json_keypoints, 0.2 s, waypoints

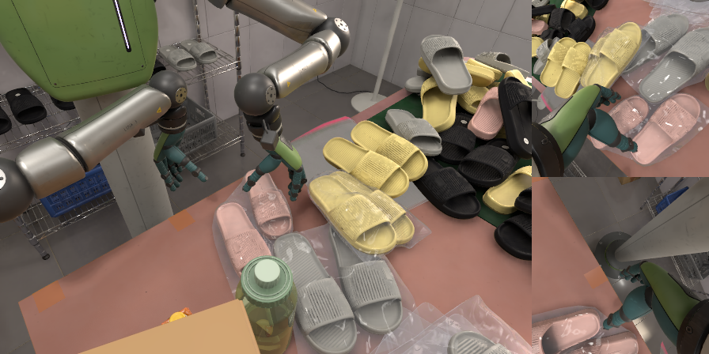R 234 100 82, 48 30 -82, -63 -53 -57, 94, tips 15 -8 124, 21 101 126, 4 101 126, -12 102 122, -28 101 104. L 380 244 116, -5 -36 -93, -32 -88 36, 93, tips 15 7 124, 21 -101 126, 4 -101 126, -12 -102 122, -28 -101 104. Camera 820 -11 647, -63 35 -70, 47 88 1
{"right": {"points": [176.3, 63.3, 180.2, 270.2, 129.8, 113.8, 198.0, 69.9, 49.3], "thumb": [14.9, -7.8, 124.3], "index": [20.9, 100.8, 125.8], "middle": [4.0, 101.1, 125.6], "ring": [-12.5, 101.8, 121.7], "little": [-28.2, 100.9, 104.2]}, "left": {"points": [386.3, 287.6, 227.8, 362.4, 194.6, 136.2, 398.1, 294.1, 95.8], "thumb": [15.1, 7.2, 124.2], "index": [20.9, -100.8, 125.8], "middle": [4.1, -101.0, 125.6], "ring": [-12.5, -101.9, 121.6], "little": [-28.2, -100.9, 104.2]}}

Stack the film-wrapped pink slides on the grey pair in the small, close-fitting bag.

{"right": {"points": [176.3, 63.4, 179.2, 270.1, 129.7, 112.7, 198.0, 70.1, 48.4], "thumb": [15.0, -7.9, 124.6], "index": [20.9, 101.0, 125.7], "ring": [-12.5, 101.6, 121.7], "little": [-28.2, 101.2, 104.5]}, "left": {"points": [383.7, 289.5, 209.8, 359.8, 196.7, 118.1, 395.5, 295.8, 77.9], "thumb": [15.1, 7.0, 124.6], "index": [20.9, -101.0, 125.7], "ring": [-12.5, -101.7, 121.6], "little": [-28.2, -101.2, 104.5]}}
